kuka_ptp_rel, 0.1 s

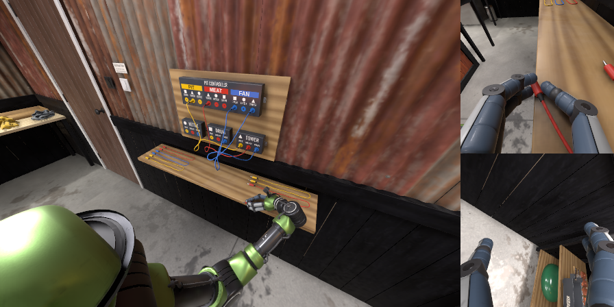R joints 6 -40 132 18 -63 27, 383 -245 737, 85 -24 -47, 23 -63 74, 126, tips 0 -75 146, 12 74 147, -12 74 147. L joints -27 23 87 -61 -86 168, 602 184 874, -4 89 -46, 99 -2 -12, 7, tips 0 14 146, 12 -9 147, -12 -12 148. Torso joints 491. Base. Head 27 34. Camera 110 40 1515, 73 38 -57, 46 -89 0

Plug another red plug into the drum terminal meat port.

L: GRIP(0.0)
L: SET_thumb({thumb_x 0.0, thumb_y -13.5, thumb_z -4.8})
L: SET_index({index_x 0.0, index_y 3.3, index_z -3.9})
L: SET_middle({middle_x 0.0, middle_y 11.4, middle_z -3.6})
